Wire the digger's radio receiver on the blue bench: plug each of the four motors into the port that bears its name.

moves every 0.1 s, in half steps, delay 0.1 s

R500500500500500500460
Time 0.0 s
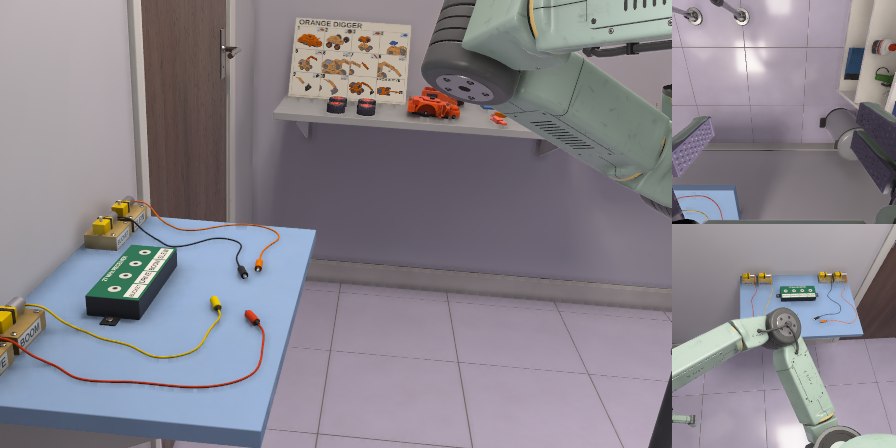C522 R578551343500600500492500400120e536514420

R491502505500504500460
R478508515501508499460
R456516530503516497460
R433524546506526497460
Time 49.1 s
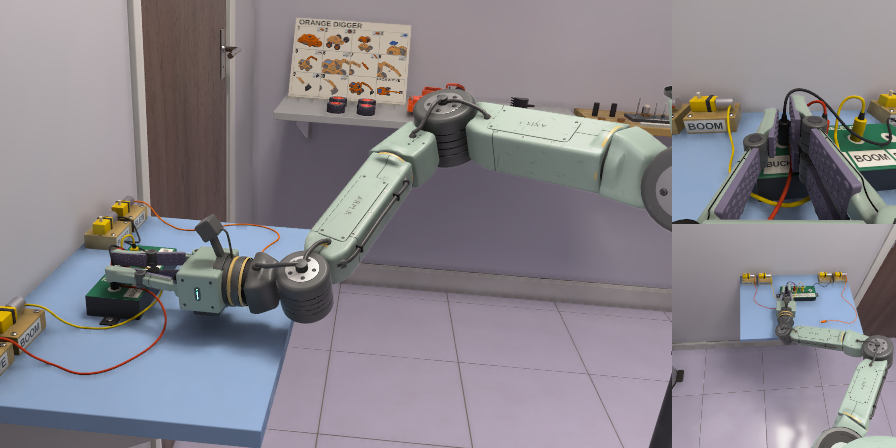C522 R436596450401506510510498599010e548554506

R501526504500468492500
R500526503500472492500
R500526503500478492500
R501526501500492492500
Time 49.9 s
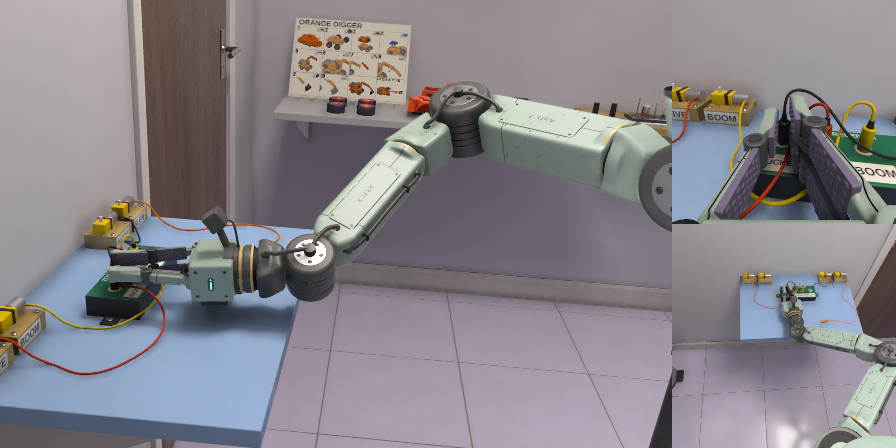C522 R436596450400506503503497600010e552553510

R501510499499512499500
R500504500499506499500
R500500500e497490497
R500498500
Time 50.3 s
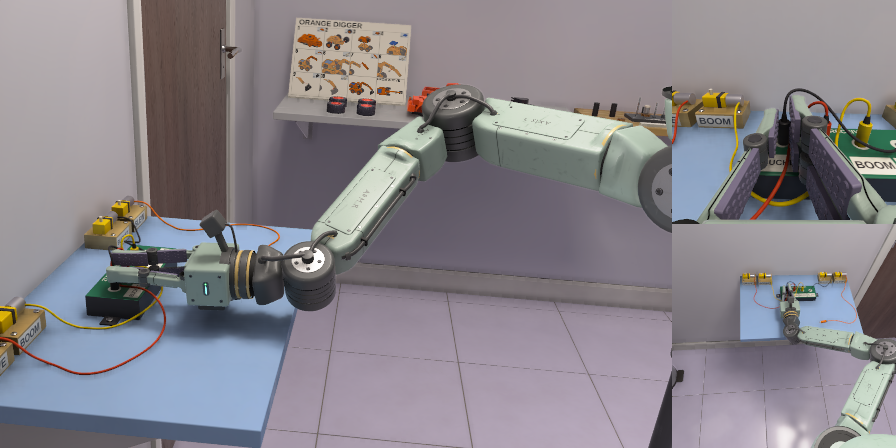C522 R436596450400506507507498600010e550553508

hold
hold
R500500500501500501514
hold
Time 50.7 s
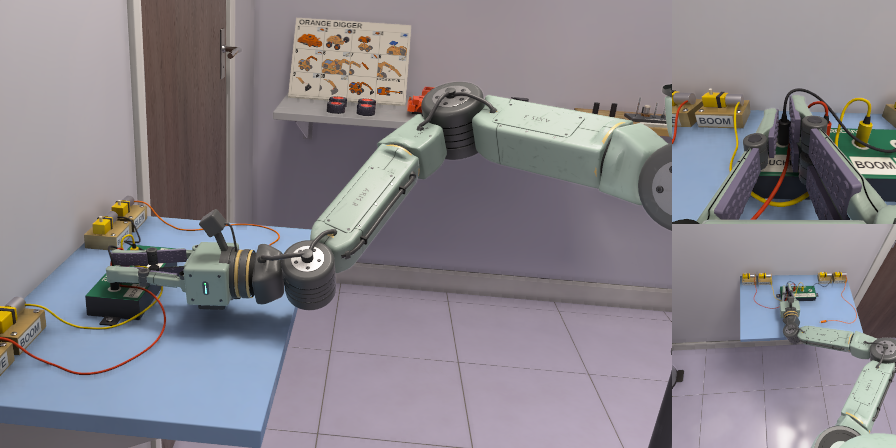C522 R436596450400505507507497600013e550553508

R500502500
hold
hold
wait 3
R518500499
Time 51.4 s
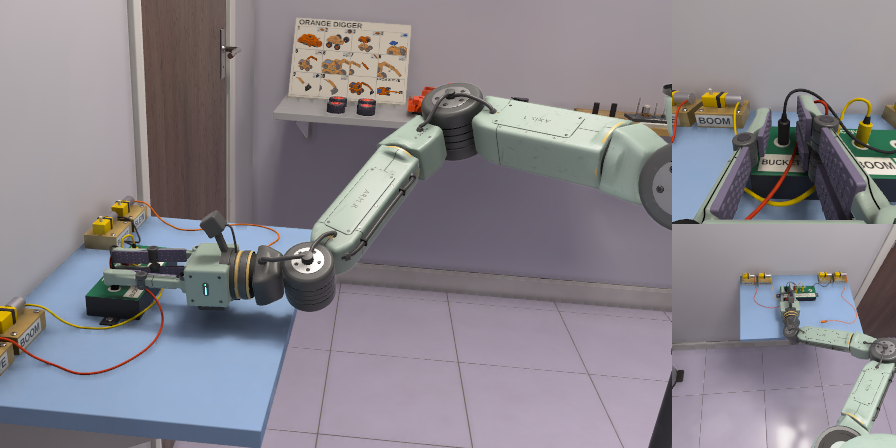C522 R436596450400505507507497600024e550553508

R537496499
R555476501499502499500
R561450504500504497500
R550422516499512490500
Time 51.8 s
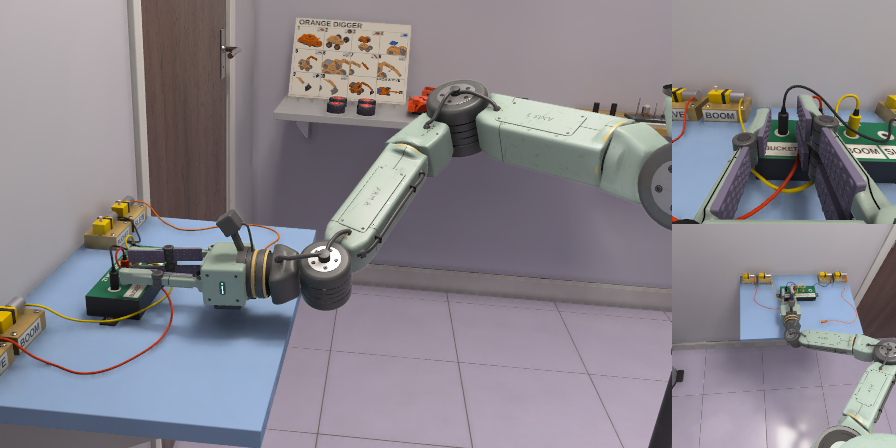C522 R446591450401507508508497600024e555549512

R533404529496520484500e523406504
R523412536491526478500
R525432539485530473500
R525456542477532469500
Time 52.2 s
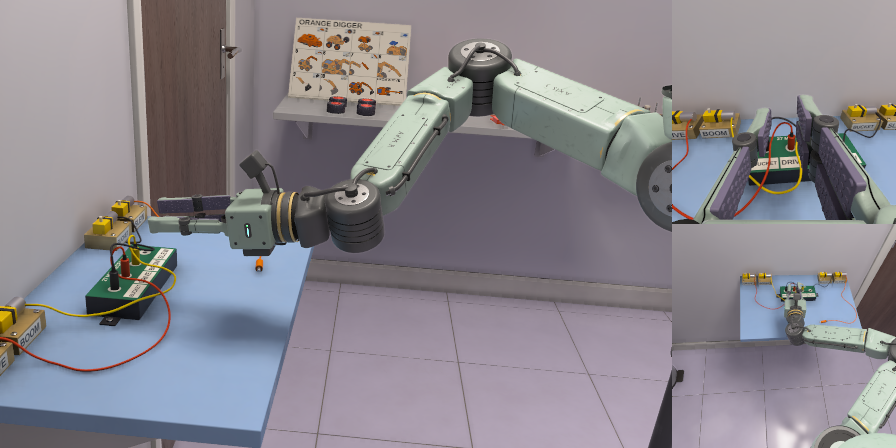C522 R452575456404519522522500598024e560531513

R525478542470534468500
R529496546464538465500
R531510548459538462500
R531522548456538462500
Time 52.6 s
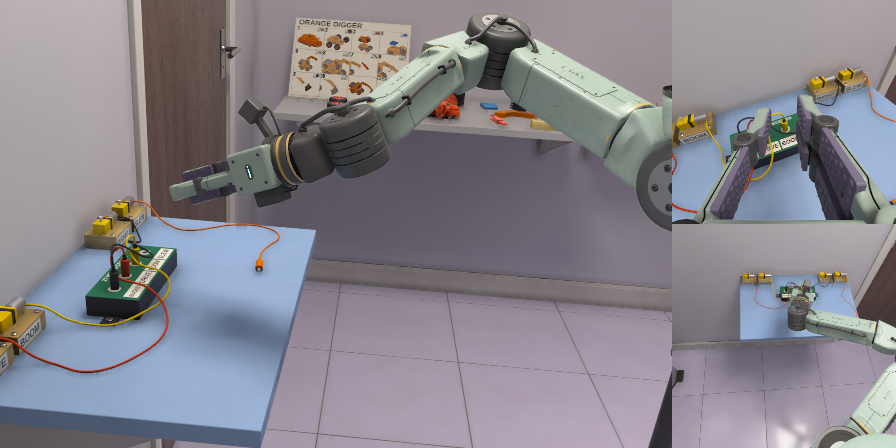C522 R459571467423552537551515585024e562526514

R531530548455540463500
R531536545456540464500
R530536544456540464500
R530536544456540464500
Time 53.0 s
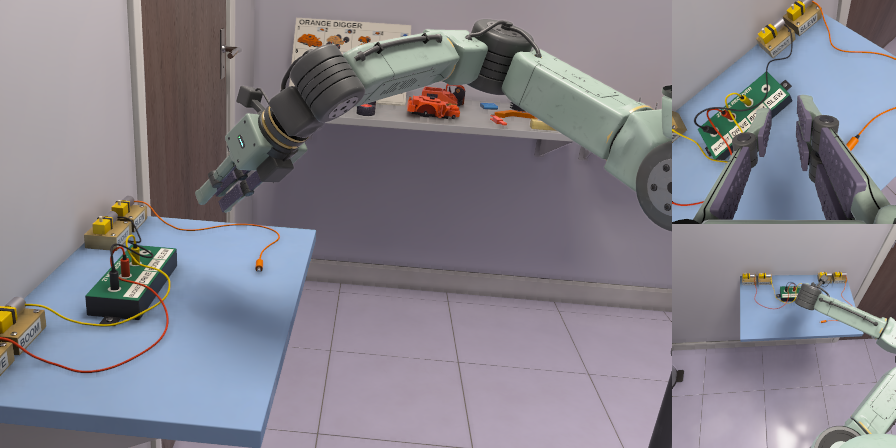C522 R465577475447578534574522563024e563531516

R531538542456542464500
R530538541457542466500e498530507
R530536538457542466500
R528536536460540469500
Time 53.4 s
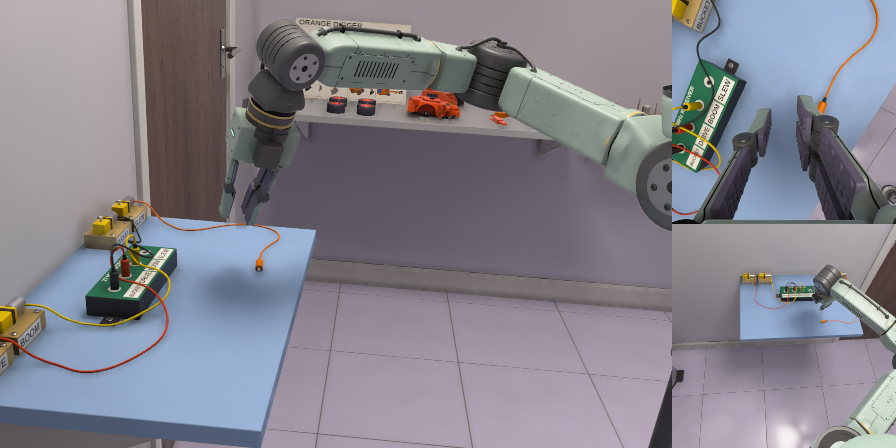C522 R472586485482597513595514526024e563538518

R527536532464536470500
R520532525474528478500
R515526516484518485500
R508516509493508493500
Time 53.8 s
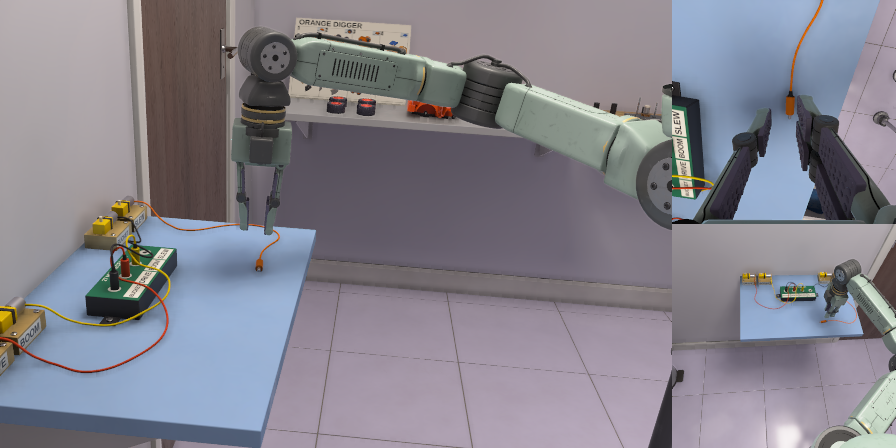C522 R476592490498600496600502505024e563546519

R503506503
hold
hold
R500512500500500500494
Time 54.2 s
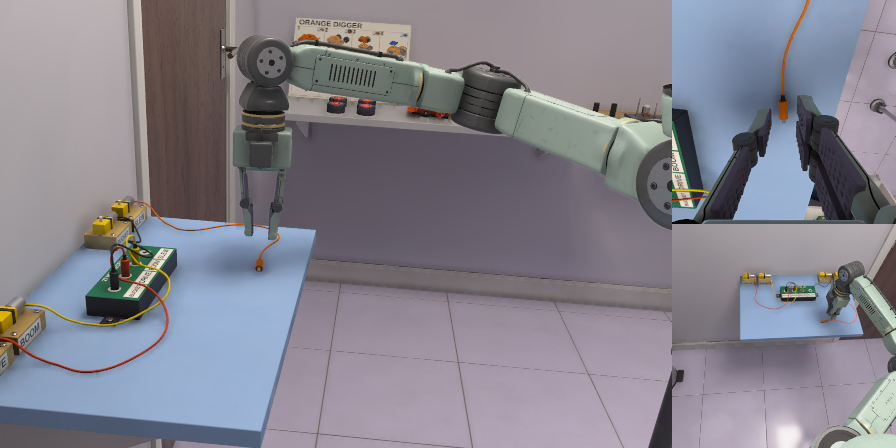C522 R477593491500600494600500503024e563546519

R500526500
R499544501500498500500e503518503
R497554500e501518501
R500548500
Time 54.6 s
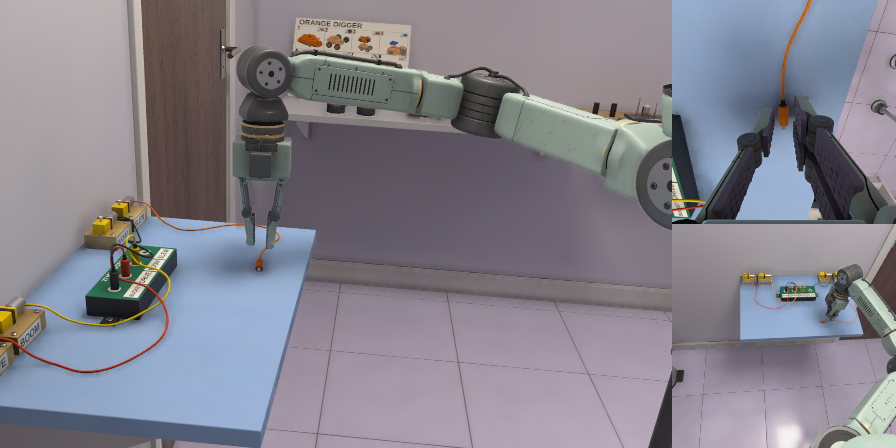C522 R477600491500600494600500504018e563549519

R500534500
R500516500
hold
R500504500500500500482
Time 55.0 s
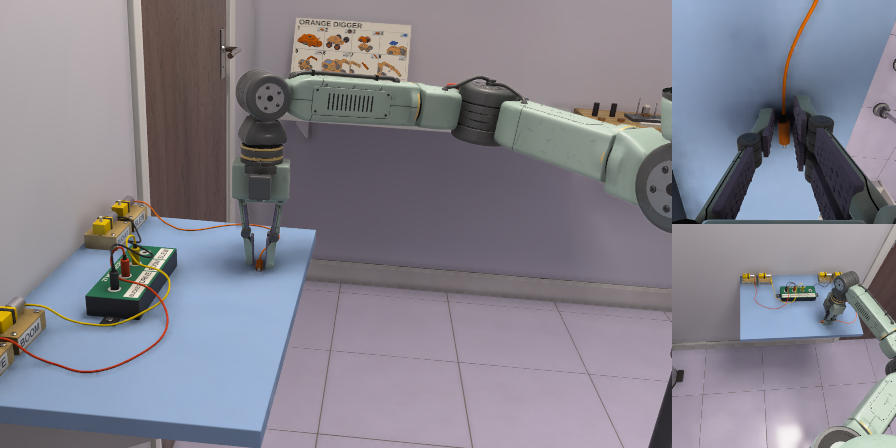C522 R477606491500600494600500504018e563552519

hold
hold
hold
hold
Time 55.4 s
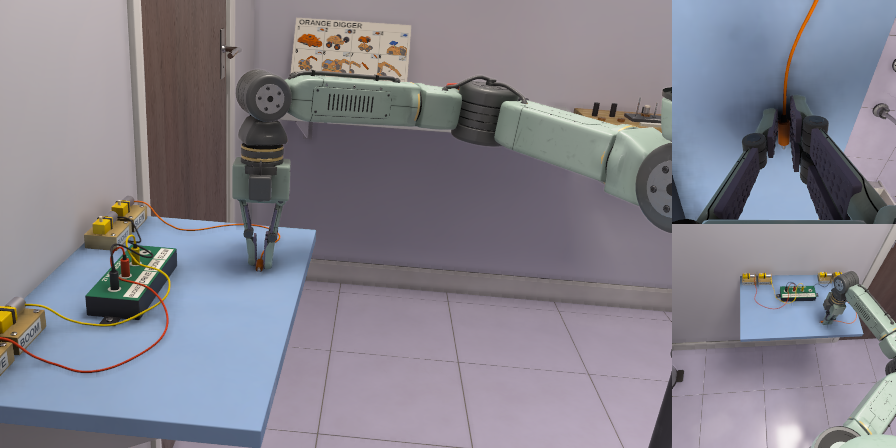C522 R477606491501600494600500504011e563552519

hold
hold
hold
hold
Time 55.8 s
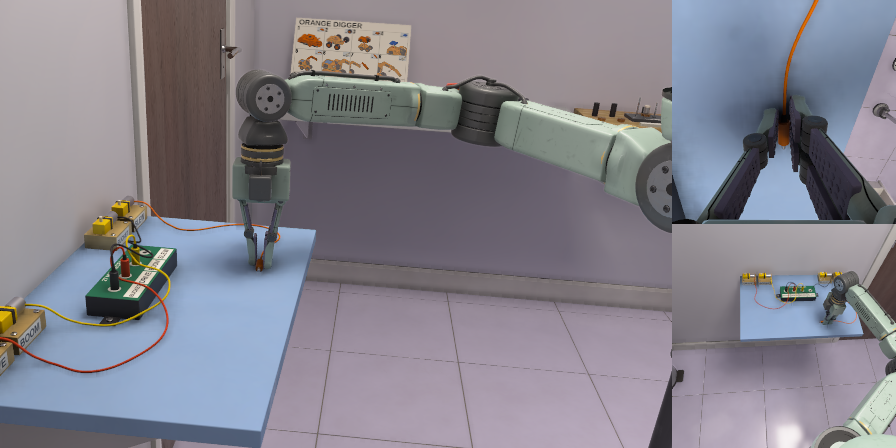C522 R477606491501600494600500504010e563552519

hold
R497486500
R494466500501498504500
R483442497512490516500
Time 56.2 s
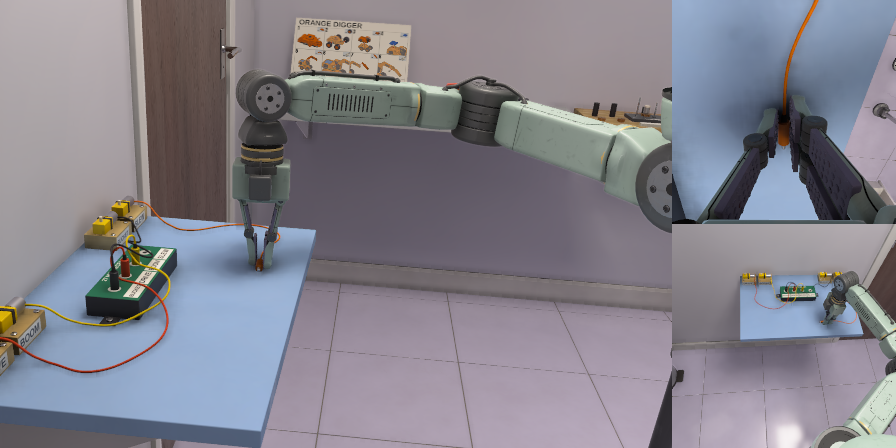C522 R476603491499600494600501504010e563550519

R470428495523480531500e514454506
R459428491531474539500e517450506
R455438490535472544500e522462509
R455450487537472545500e522472509
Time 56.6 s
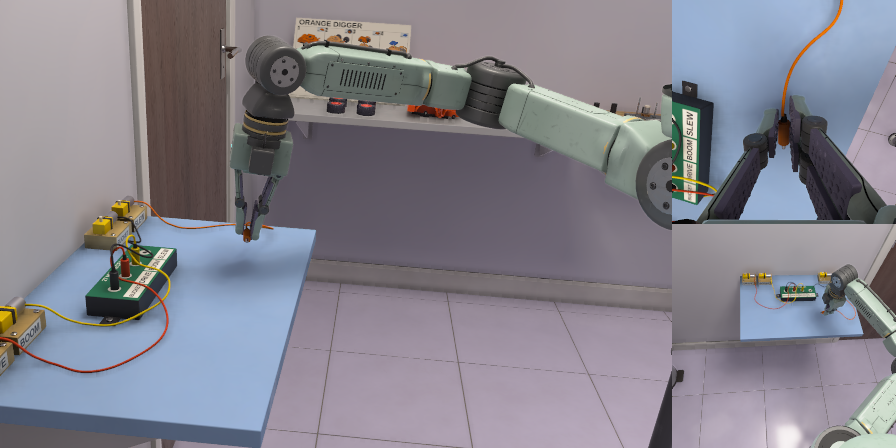C522 R470590490477597510596520521010e566541520

R455452487535472547500e522474509
R455456487537472545500e519484509
R454458488537472545500e515492508
R452462490538470547500e517498509
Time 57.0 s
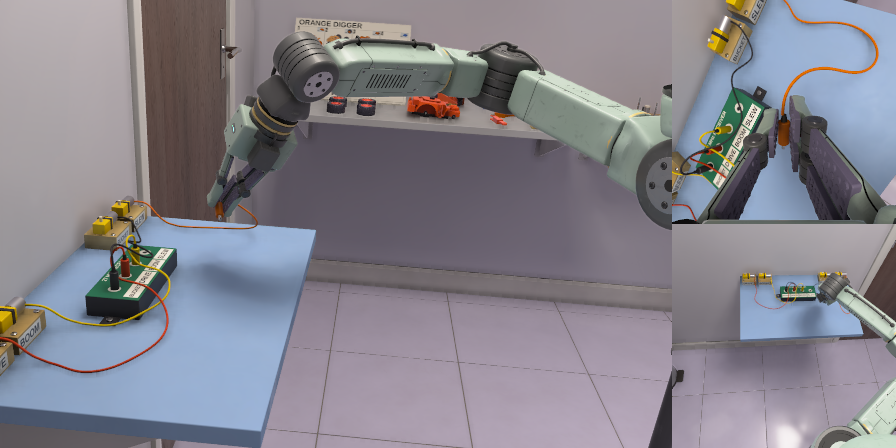C522 R460580487444578526578540548010e570537522

R454464488538470547500
R457472486538470544500
R455482484539468542500
R459500486540468537500
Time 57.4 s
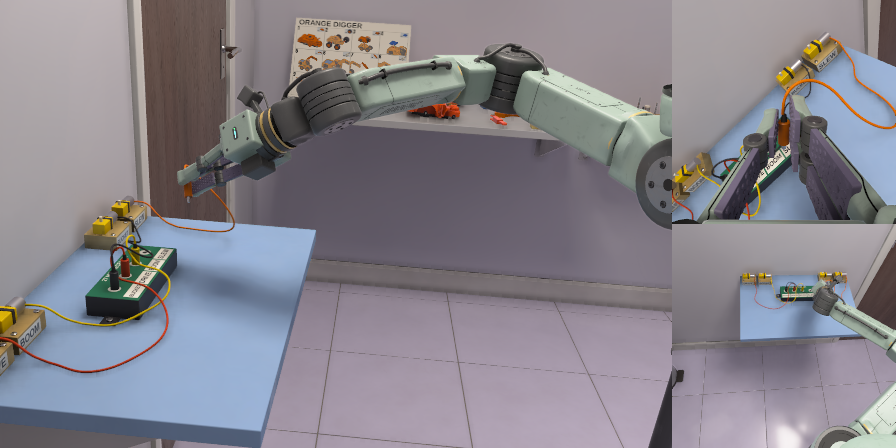C522 R450573484417547529551544574010e572540523

R464514487541468533500
R466528490543470528500
R468542492546472526500
R472558490547474522500
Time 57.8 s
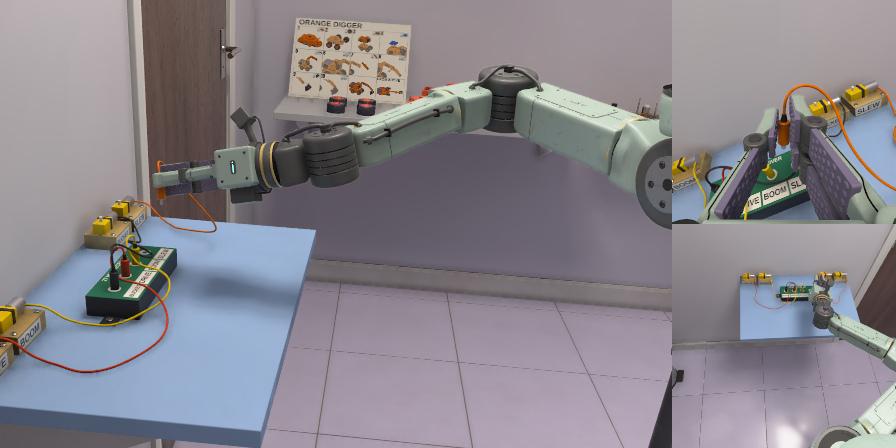C522 R443576482404520518523526594010e572551525

R476568489548478516500
R486560491532486508500
R495544494517492503500
R500524500507496502500
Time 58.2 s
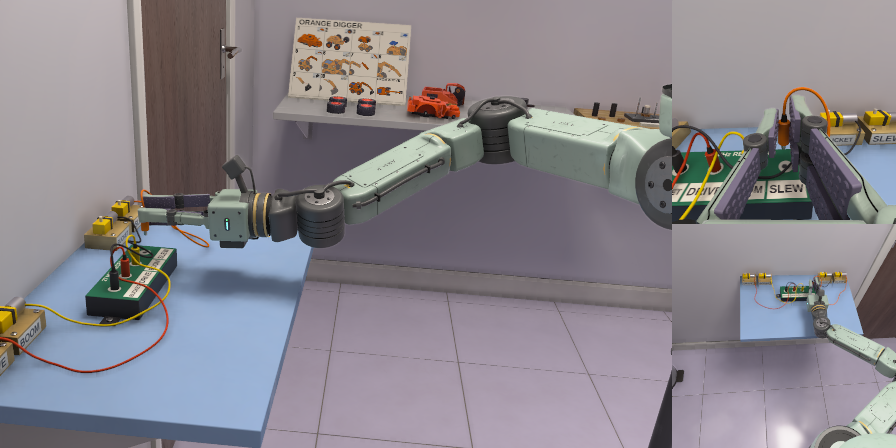C522 R438590479400506508507499600010e571562524

hold
hold
hold
hold
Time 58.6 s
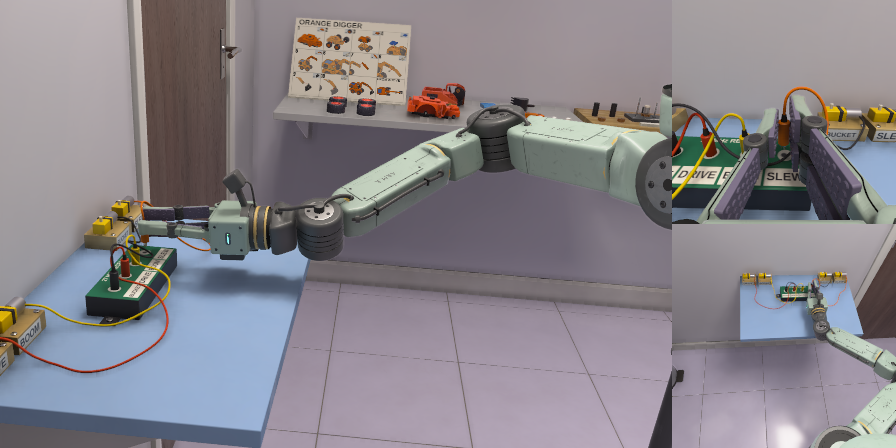C522 R439591479400506507507498600010e572562524

hold
hold
R499498501
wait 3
R497506497
R496512496
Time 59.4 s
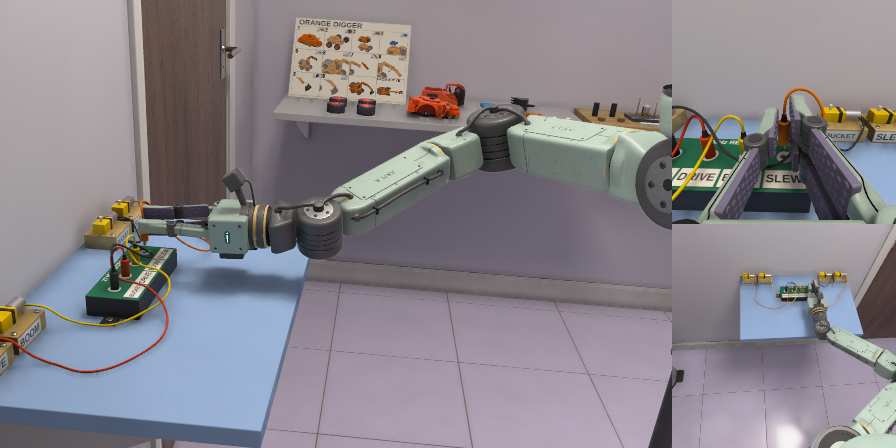C522 R438591479400506507507498600010e571563524

R499514499
R506510503
R511506509
R512502510
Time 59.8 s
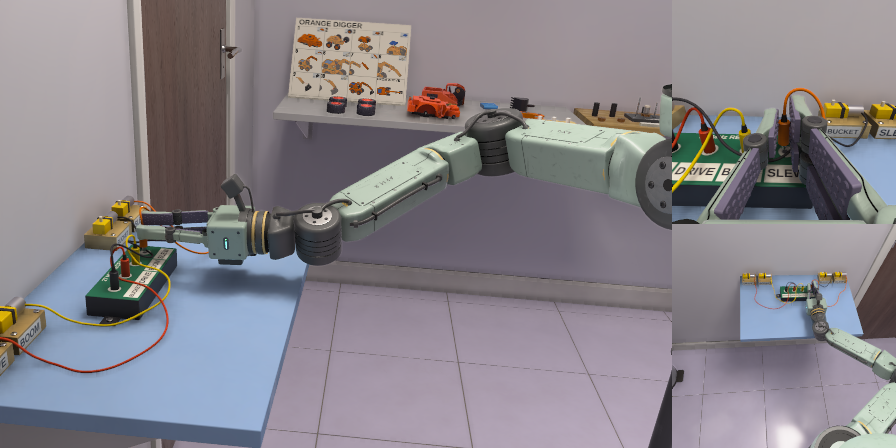C522 R439593480400506507507498600010e572564524

R511498509
R507494504
R499492501
R493490496
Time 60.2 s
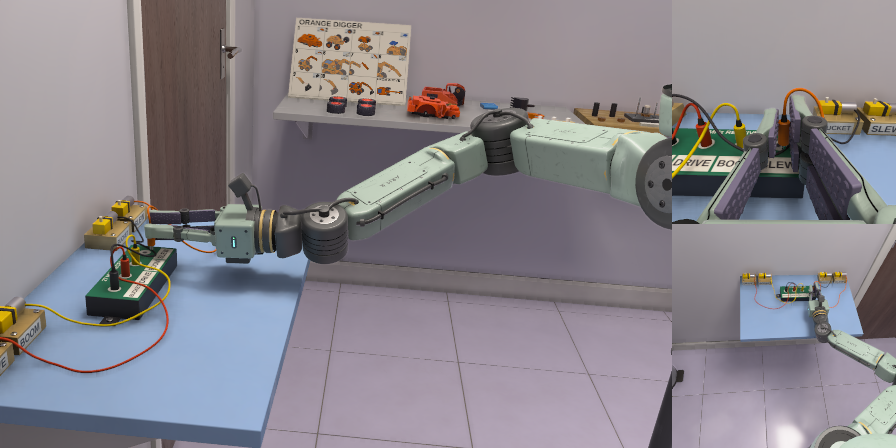C522 R440592481400506507507498600010e574564525

R489490491
R489490491
R492494494
hold
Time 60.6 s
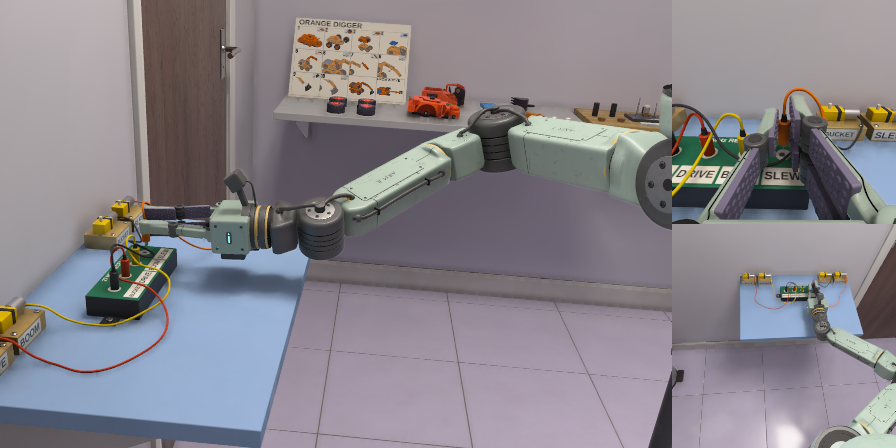C522 R438591479400506507507498600010e571562524

hold
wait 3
R501502499
hold
hold
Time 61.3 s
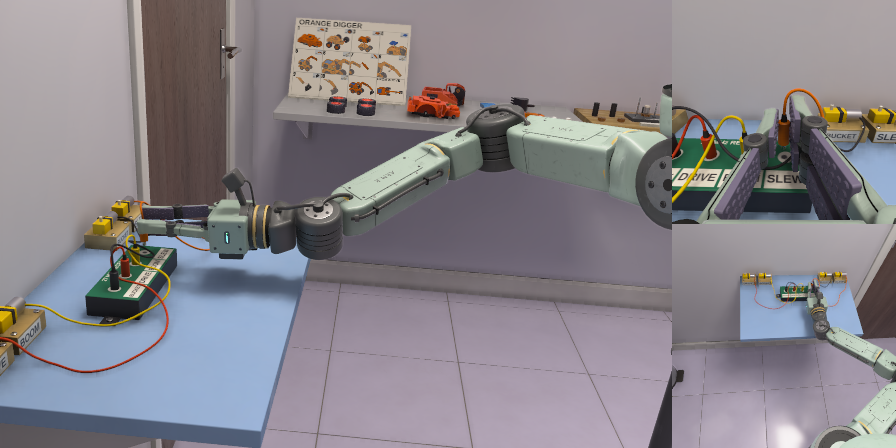C522 R438591479400506507507498600010e571563524

hold
R501508501
R501514501
R500514503
R501510501
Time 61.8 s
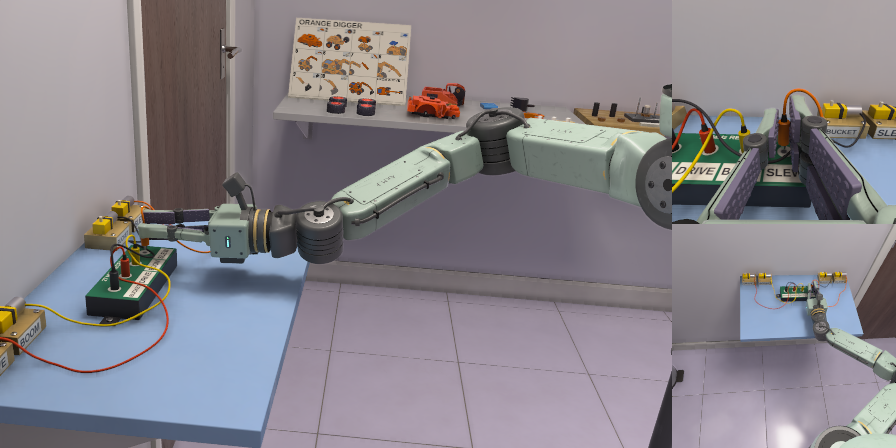C522 R438593480400506507507498600010e572564524

R504506504
R507502504
R511500509
R514500512
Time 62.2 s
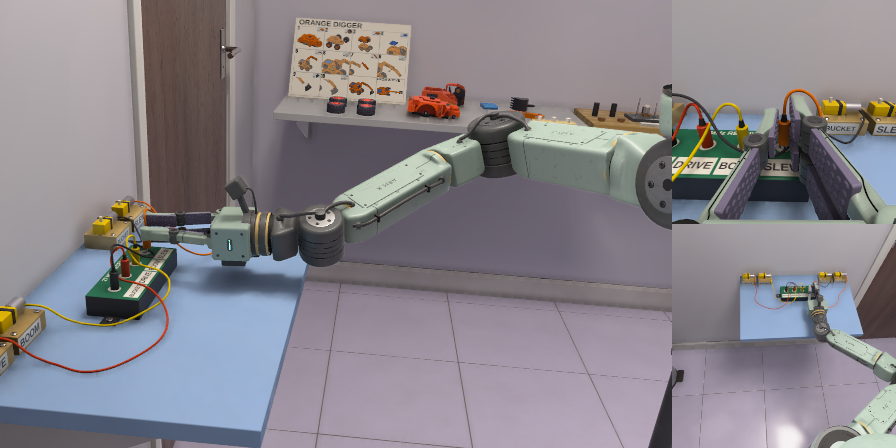C522 R439594480400505506506499600010e573565524

R521500516
R522500521
R516498518
R507498504
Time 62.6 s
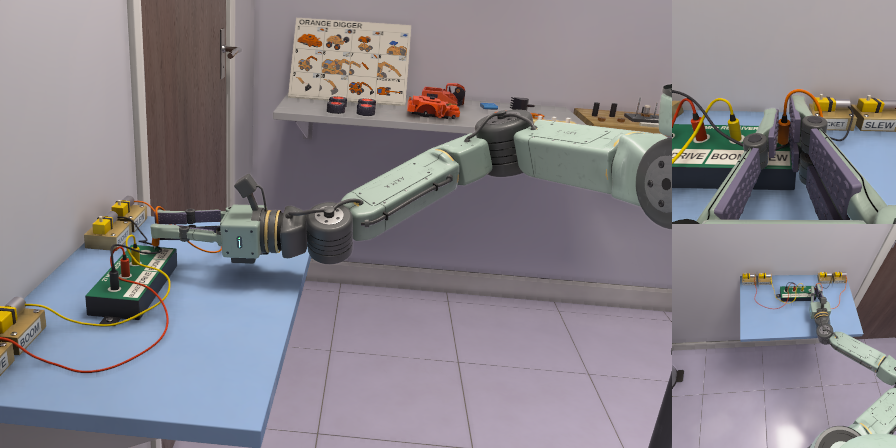C522 R443593483400506507507498600010e577564526

R499496499
R493490496
R488488490
R484488485
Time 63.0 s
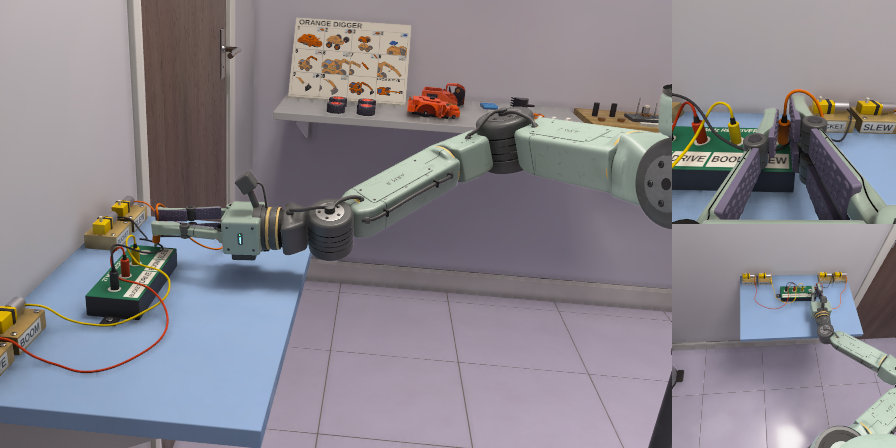C522 R441592482400506507507498600010e575563526

R482492484
R484496485
R490498493
hold
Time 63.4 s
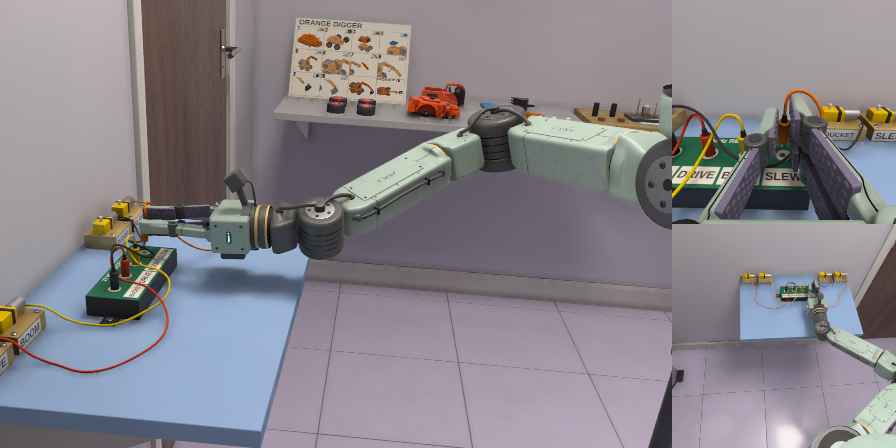C522 R438591479400506507507498600010e572563524

hold
hold
R493500510502500496500
R482496519505500490500
R468494530503500489500
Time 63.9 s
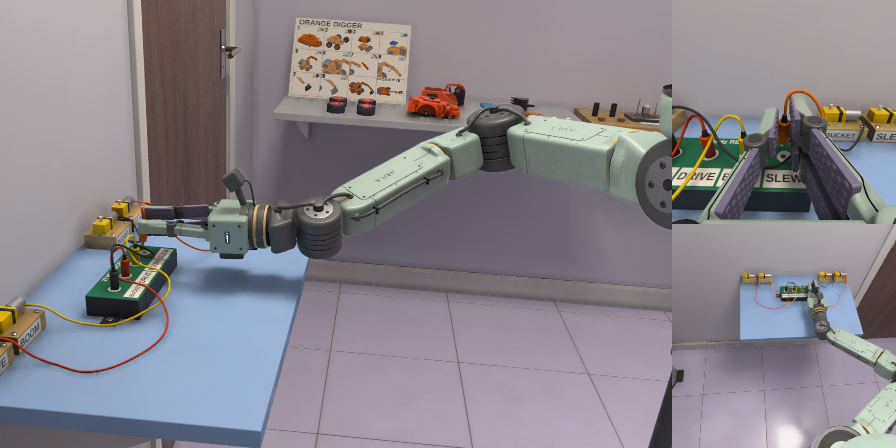C522 R437591481401507507507497600010e571559524

R459496535502500487500
R458502534499500487500
R465506527499500490500
R478514518500500494500
